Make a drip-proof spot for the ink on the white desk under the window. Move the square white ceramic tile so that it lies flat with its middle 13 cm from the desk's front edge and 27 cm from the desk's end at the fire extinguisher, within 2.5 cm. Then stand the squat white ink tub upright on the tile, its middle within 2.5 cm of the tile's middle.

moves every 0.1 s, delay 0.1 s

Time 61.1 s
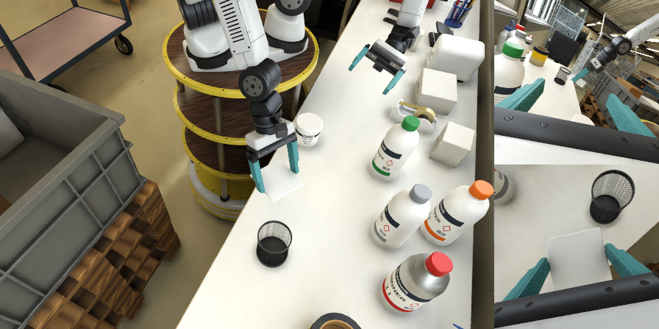C552 R520664367520593469416500445099e474531430 L589639441439507421422473557110e615548501

R486483454499505500500e481512484
R486485453500506500500e487514484
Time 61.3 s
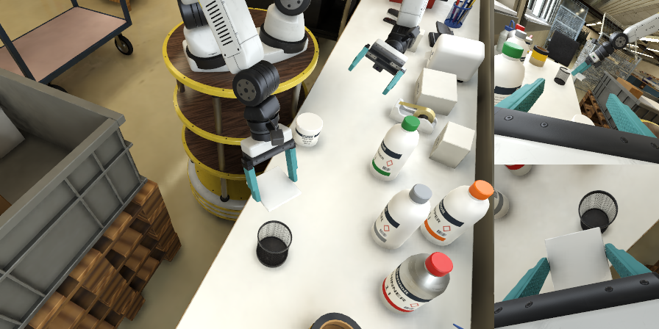C552 R517661357519593468415500448099e467533427 L589639441439507421422473557110e615548501

R485487453500505500500
R485490452499505500500e486522479
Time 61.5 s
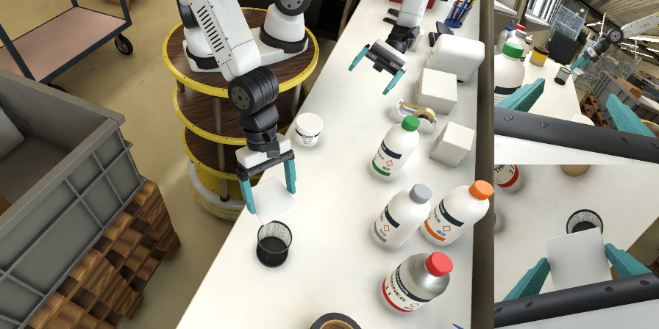C552 R514657346518593468412500452099e464536424 L589639441439507421422473557110e615548501

R485496452499506499500
R484502452499506499500
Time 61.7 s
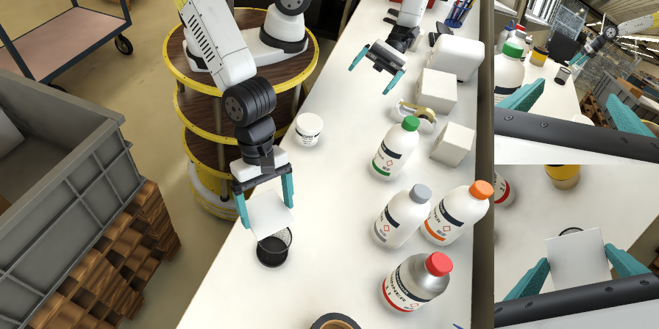C552 R511656335516593467411500455099e461540420 L589639441439507421422473557110e615548501

R485507453499505500500
R486511453499504500500
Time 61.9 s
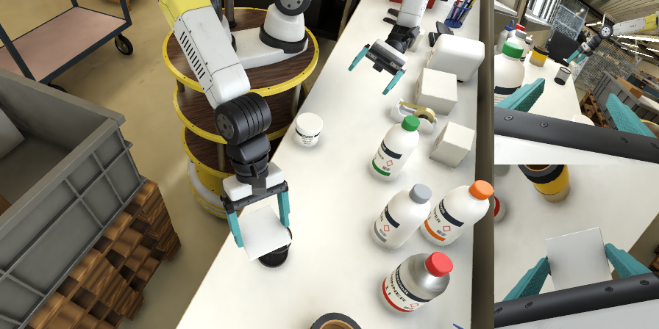C552 R508657325516593466409501459099e459546414 L589639441439507421422473557110e615548501

R486513453499503500500e496544472
R486515455499502500500
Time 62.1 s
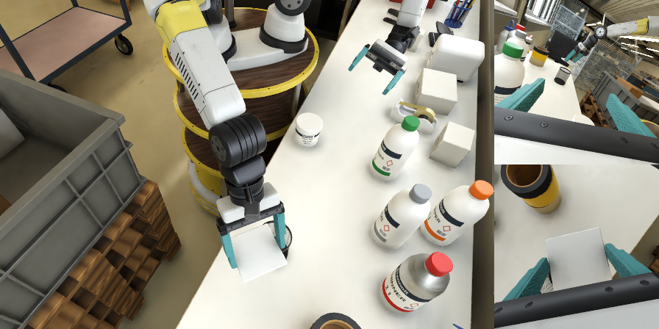C552 R505660314514593466408500462099e459554409 L589639441439507421422473557110e615548501

R487522459
R490530464
